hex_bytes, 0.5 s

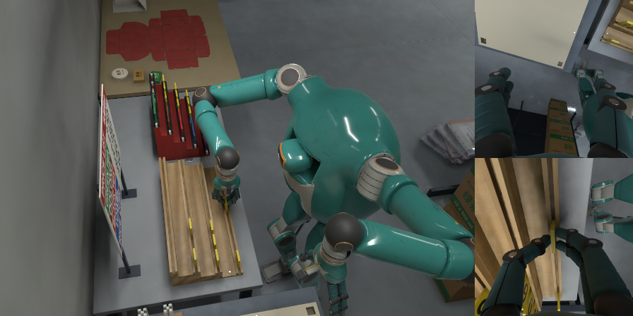R 6 1239 871, -1 100 2, 98 1 18, 3, tips 0 -11 146, 12 9 148, -12 9 147. L 229 928 419, 0 100 0, -43 0 91, 126, tips 0 75 145, 12 -74 147, -12 -74 147. Base. Camera 2083, 3 76 65, 100 -4 0

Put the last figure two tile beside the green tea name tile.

84A7DA6F2800800800FFF8008B979180078E7B480077B7B6800800800800800800000800800800800800800800800800800800800
